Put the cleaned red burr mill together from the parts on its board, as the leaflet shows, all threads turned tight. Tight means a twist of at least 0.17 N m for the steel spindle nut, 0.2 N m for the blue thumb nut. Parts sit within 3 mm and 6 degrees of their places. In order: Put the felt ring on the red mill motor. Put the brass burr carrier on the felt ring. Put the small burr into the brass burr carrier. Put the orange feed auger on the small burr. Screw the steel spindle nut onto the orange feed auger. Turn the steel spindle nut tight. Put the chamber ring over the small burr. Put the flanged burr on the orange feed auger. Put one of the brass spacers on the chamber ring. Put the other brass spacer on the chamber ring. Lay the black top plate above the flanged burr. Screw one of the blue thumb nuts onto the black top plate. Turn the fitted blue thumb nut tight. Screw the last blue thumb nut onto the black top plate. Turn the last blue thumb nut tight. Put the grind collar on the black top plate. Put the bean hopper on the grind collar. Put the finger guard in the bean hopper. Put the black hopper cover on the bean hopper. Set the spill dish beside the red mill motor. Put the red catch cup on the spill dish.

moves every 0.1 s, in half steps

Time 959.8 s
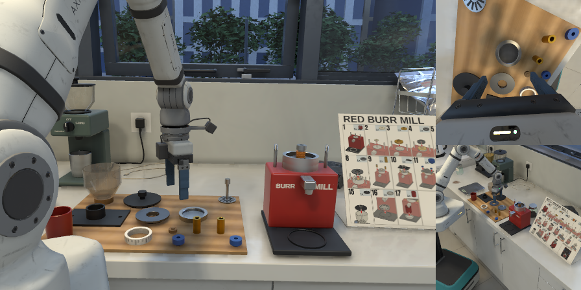C512 R474570433501600500541500409096e461444372

R420534500
R440524502
R467512501
R490504500
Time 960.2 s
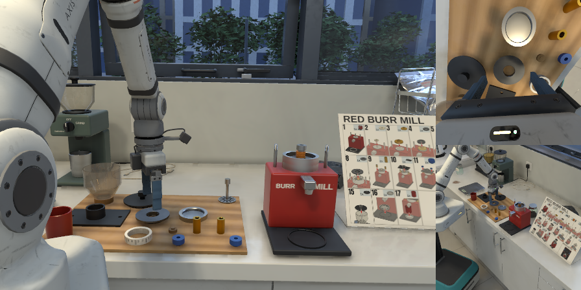C512 R461576433501600500541500409096e455445375

hold
hold
hold
hold
R503522500
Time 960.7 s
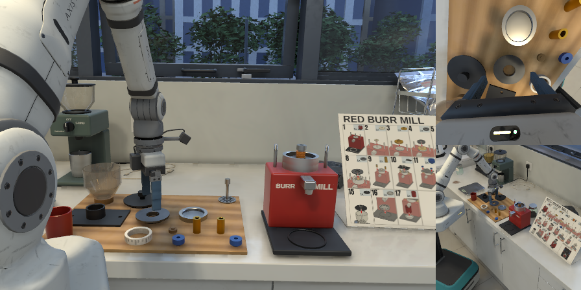C512 R461576433500600500541500409096e455446375

R504542499500502500500
R503544498
R502532499
R500516497
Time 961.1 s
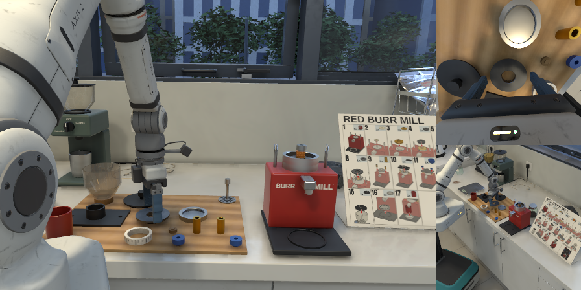C512 R462584433500600500540500409096e456450380

R500504500
hold
R500500500500500500468
R500500500
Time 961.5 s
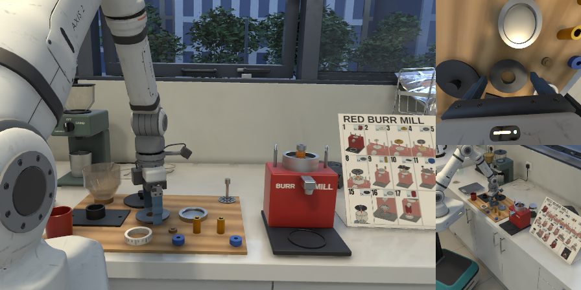C512 R462585433500600500540500409096e456450380

hold
hold
hold
hold
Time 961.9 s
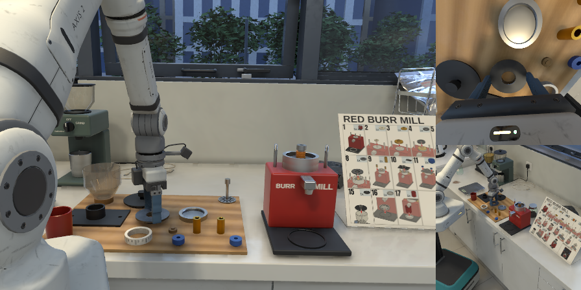C512 R462585433500600500540500409078e456450380

R500498500
R500488500
R500476500
R500464500
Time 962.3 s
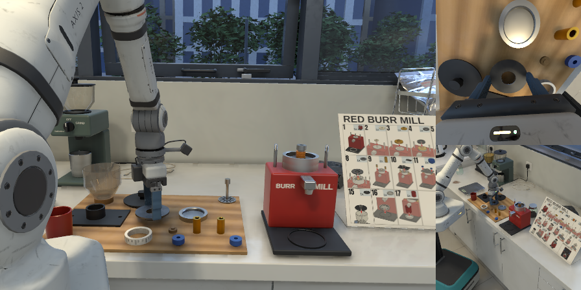C512 R462582433500600500540500409077e456449379

R500460500
R500472500
R500488500
hold
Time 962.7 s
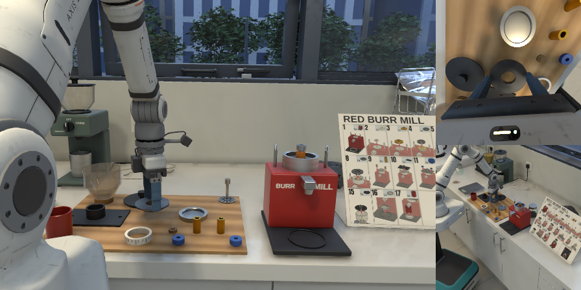C512 R462577433500600500540500409077e455446376

hold
R507472499
R518444501
R528418500
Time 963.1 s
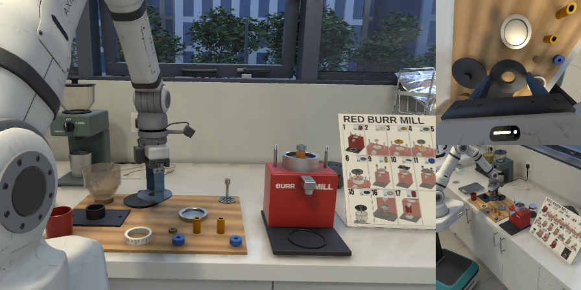C512 R464570433500600500540500409077e456443372

R534406498
R534400498
R537400499
R543404499
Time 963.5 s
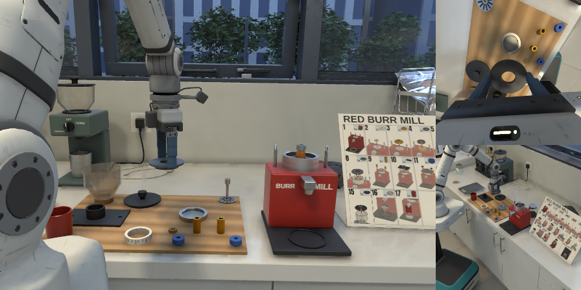C512 R472548432500600501540500409077e458436360

R551410500
R568426499
R586446498
R597468497
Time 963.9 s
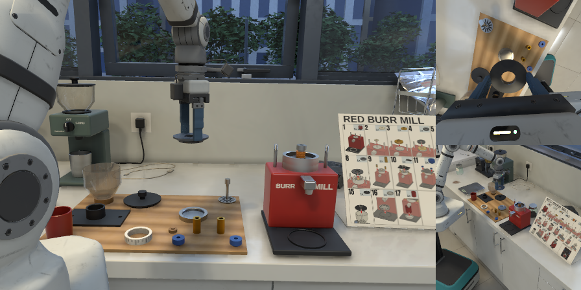C512 R488534432500600500540501409077e462433354

R603482497
R604488499
R606488498
R604488496
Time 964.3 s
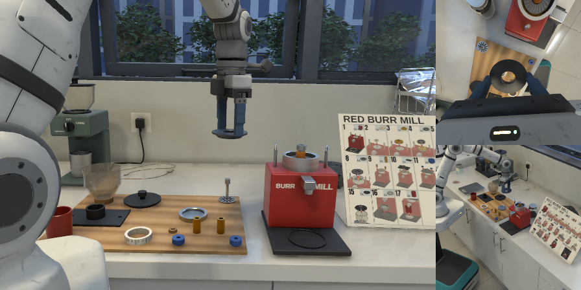C512 R511532431499600500540500409077e471436356

R603488497
R603492497499498498500
R606494498
R606500498
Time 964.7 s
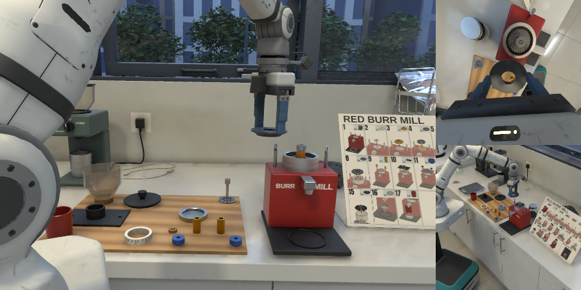C512 R534530431500600500541500409077e481441359

R600504497
R582506496
R560506498
R530502499
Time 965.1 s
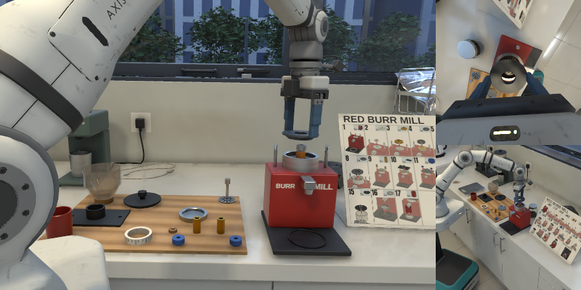C512 R550532430500600500541500409077e492448363

hold
hold
hold
hold
hold
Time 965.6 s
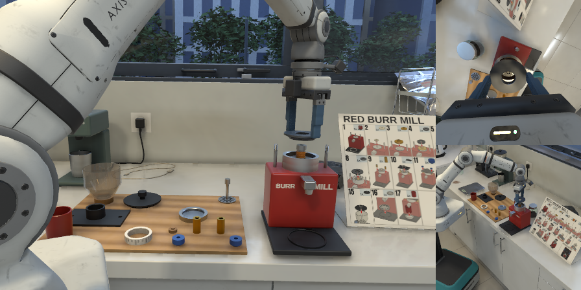C512 R550532430500600500541500409077e492448363

R500514500
R500530500
R500538500
R500534500
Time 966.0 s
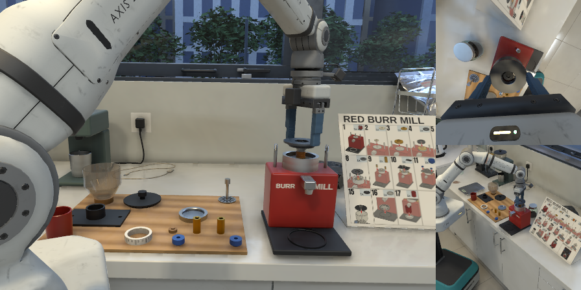C512 R550538431500600500541500409077e493450364

R500526500
R500518500
R499514498
R497512500
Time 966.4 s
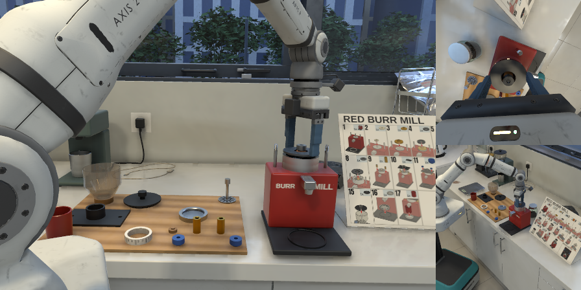C512 R550543431500600500541500409077e494451365

hold
R500500500
hold
hold
R499500498500500500515
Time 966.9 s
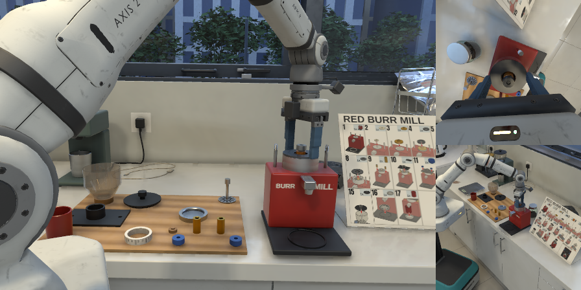C512 R550544431500600500541500409077e494452365

hold
hold
R500500500
hold
hold
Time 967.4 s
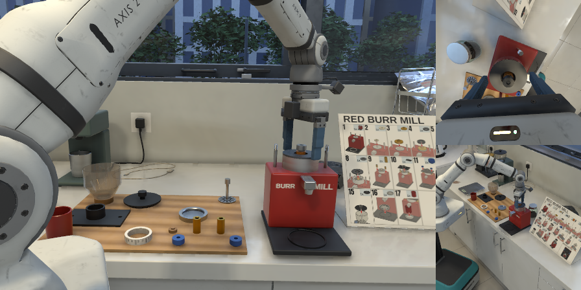C512 R550544431500600500541500409092e494451365

R500474500
R496448498500500500460
R477438493500504500460
R454448491500506500460
